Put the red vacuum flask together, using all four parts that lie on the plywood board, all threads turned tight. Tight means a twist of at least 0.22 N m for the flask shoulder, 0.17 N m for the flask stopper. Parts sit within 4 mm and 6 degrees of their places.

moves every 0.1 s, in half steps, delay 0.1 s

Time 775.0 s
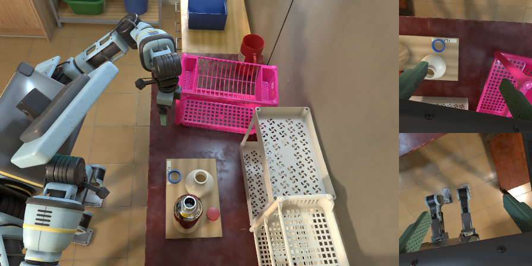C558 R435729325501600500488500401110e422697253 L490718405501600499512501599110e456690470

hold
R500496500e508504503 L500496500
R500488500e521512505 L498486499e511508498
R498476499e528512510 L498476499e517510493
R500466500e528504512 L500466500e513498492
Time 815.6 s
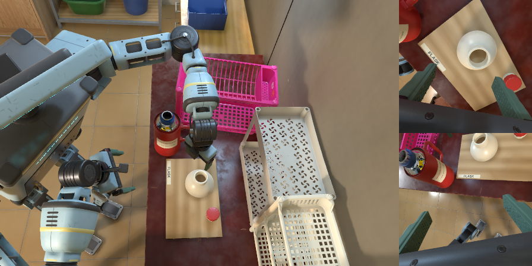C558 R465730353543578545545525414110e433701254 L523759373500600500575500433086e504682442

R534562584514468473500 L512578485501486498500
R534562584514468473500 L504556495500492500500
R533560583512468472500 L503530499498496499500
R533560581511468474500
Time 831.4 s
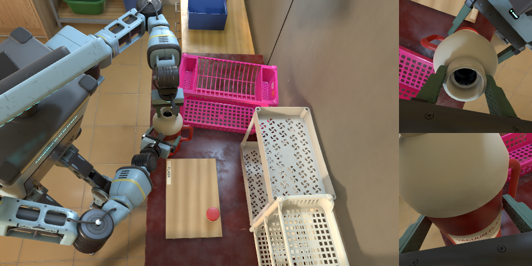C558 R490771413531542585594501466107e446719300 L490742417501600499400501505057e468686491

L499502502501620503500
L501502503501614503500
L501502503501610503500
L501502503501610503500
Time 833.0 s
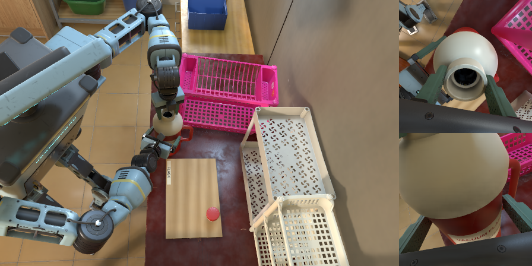C558 R490771412531542585594501465107e445719300 L490743417500600499591500542057e468686491

L500500500502500501513
hold
hold
hold
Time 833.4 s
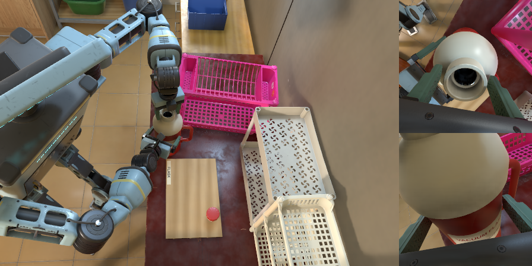C558 R490771412531542585594500465107e446719300 L490743417500600500591500541070e469686491

L500500500500488500500
L500500500500468500500
L500500500500444500500
L500500500501424498500
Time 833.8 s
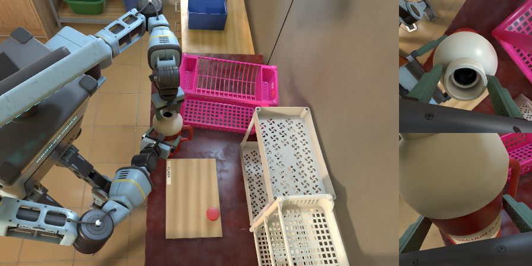C558 R490771412531542585594500465107e446719300 L490743417500600500583500556070e469686491

L502500501501410498500
L502500501500404500500
L499500502500406500500
L499500502502408501500
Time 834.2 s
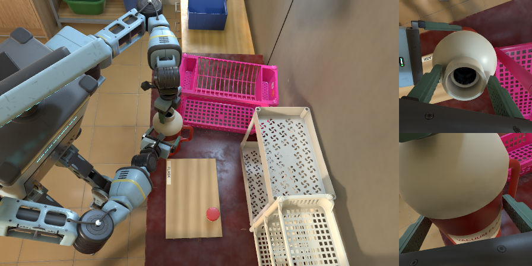C558 R490771412531542585594500465107e446719300 L490743417500600500539500592070e468687491

L500500500502420501500
L501500498500440500500
L500500500500462500496
L499500502500484500500
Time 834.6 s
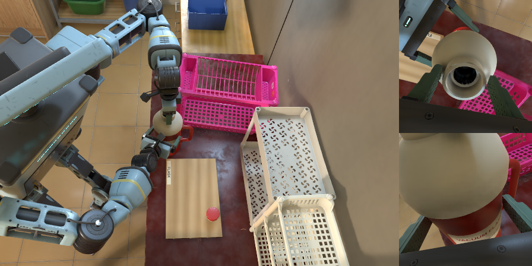C558 R490771412531542585594500465107e446719300 L490743417500600500478500598068e469687491

L500500500500496500496
hold
L500500500500500500496
hold
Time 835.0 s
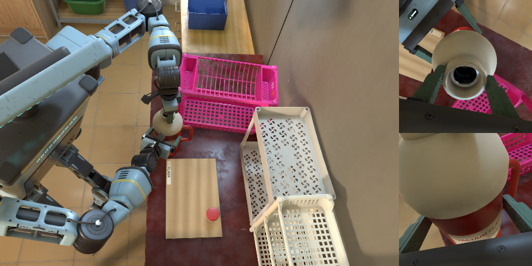C558 R490771413531542585594500465107e446719300 L490743417500600500474500597058e468687491

L499500502500500500496
hold
L499500502500502500496
hold
L499500502500514500500
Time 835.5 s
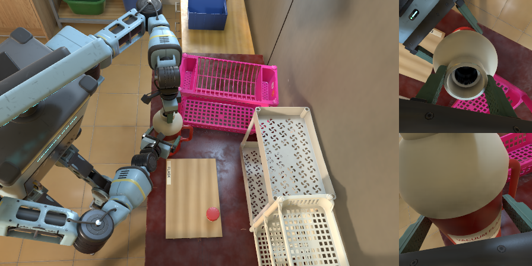C558 R490771413531542585594500465107e446719300 L490743417500600500474500597057e468687491

L500500500500538500500
L500500500500566500500
L499500502500590500500
L499502502500590500500
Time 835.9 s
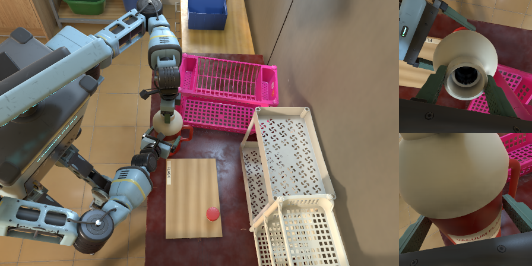C558 R490771413531542585594500465107e446719300 L490743417500600500519500598057e468687491

L499502502500576500500
L499502502499562502500
L499502502499556502500
L499502502499552502500
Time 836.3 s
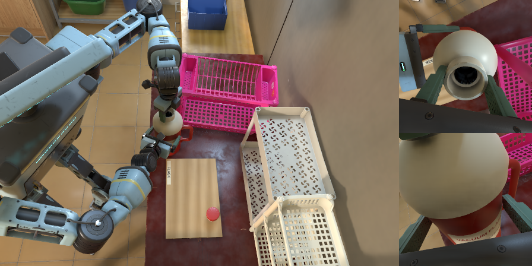C558 R490770413532542585594500465107e445719300 L490743417500600500559500581057e468687491

L499502502499548502500
L499502502500536500500
hold
hold
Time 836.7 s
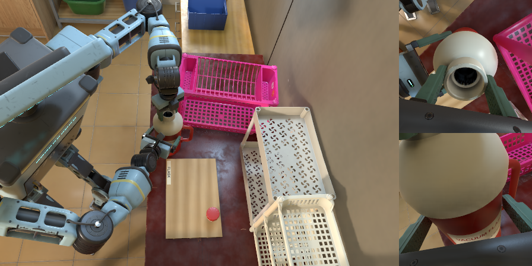C558 R490771413532542585593500464107e445720299 L490743417500600500579500562058e468687491

L501502503502504501500
hold
hold
L501500503500502500490
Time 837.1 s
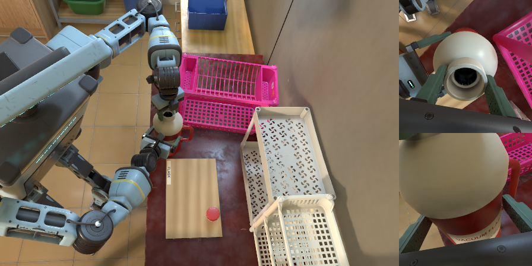C558 R490771413532542585593500464107e445720299 L490743417500600500579500561057e468687491

L501500503500500500529
hold
hold
hold
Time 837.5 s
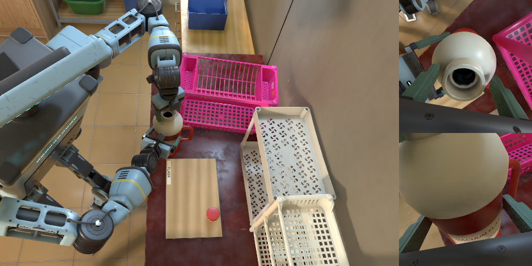C558 R490771412531542585594500465107e445719299 L490743417500600500579500561086e468687491

L501494498
L501470498
L505446493500494500500
L517436470500472500500
